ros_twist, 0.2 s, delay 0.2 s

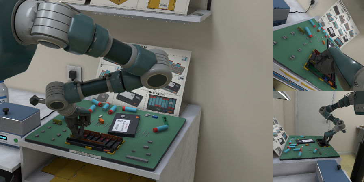R 314 -85 43, 8 -14 -99, 99 7 7, 0, tips 15 42 124, 24 54 125, 6 53 126, -10 42 56, -22 42 51. Base. Camera -780 -726 677, 88 34 -34, 37 -93 4

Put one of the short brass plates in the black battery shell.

twist: {linear: {x: -0.003, y: -0.004, z: -0.010}, angular: {x: 0.17, y: 0.03, z: -0.04}}
gripper: {position: 0.000}
thumb: {thumb_x: 0.000, thumb_y: 0.000, thumb_z: 0.000}
index: {index_x: 0.000, index_y: 0.000, index_z: 0.000}
middle: {middle_x: 0.000, middle_y: 0.000, middle_z: 0.000}
ring: {ring_x: 0.000, ring_y: 0.000, ring_z: 0.000}
little: {little_x: 0.000, little_y: 0.000, little_z: 0.000}
cmd_vel: {linear: {x: 0.000, y: 0.000}, angular: {z: 0.00}}
